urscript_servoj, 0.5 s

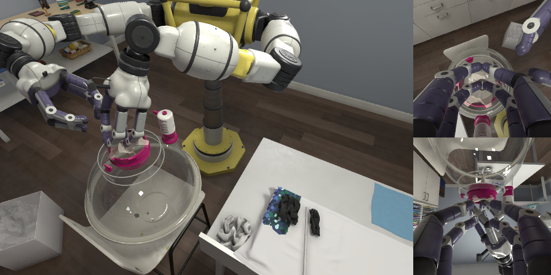R joints 95 34 -81 66 137 -66 -147, 898 -108 1158, 9 86 -50, -99 10 0, 40, tips 29 -33 234, 29 32 234, -29 32 234, -29 -33 235. L joints 95 14 -68 71 -105 87 -68, 924 12 1120, 41 -26 -87, -54 -84 0, 0, tips 29 11 234, 29 -12 234, -29 -12 234, -29 14 234. Torso joints 556. Camera 1269 477 1655, -62 -26 -74, -37 93 -2
servoj([1.6663, 0.5918, -1.4068, 1.1458, 2.3962, -1.1583, -2.5682]) # right
rq_move(205) # right
set_thumb([0.029, -0.033, 0.234]) # right
set_index([0.029, 0.032, 0.234]) # right
set_middle([-0.029, 0.032, 0.234]) # right
set_ring([-0.029, -0.033, 0.235]) # right
servoj([1.6566, 0.2393, -1.1857, 1.2322, -1.8325, 1.5132, -1.1816]) # left
rq_move(255) # left
set_thumb([0.029, 0.011, 0.234]) # left
set_index([0.029, -0.012, 0.234]) # left
set_middle([-0.029, -0.012, 0.234]) # left
set_ring([-0.029, 0.014, 0.234]) # left
set_torso([0.556])

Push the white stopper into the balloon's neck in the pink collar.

set_thumb([0.029, -0.033, 0.235]) # right
set_index([0.029, 0.033, 0.235]) # right
set_middle([-0.029, 0.033, 0.235]) # right
servoj([1.6568, 0.2394, -1.1854, 1.2315, -1.8312, 1.5134, -1.1826]) # left
set_thumb([0.029, 0.009, 0.233]) # left
set_index([0.029, -0.009, 0.234]) # left
set_middle([-0.029, -0.009, 0.233]) # left
set_ring([-0.029, 0.012, 0.233]) # left
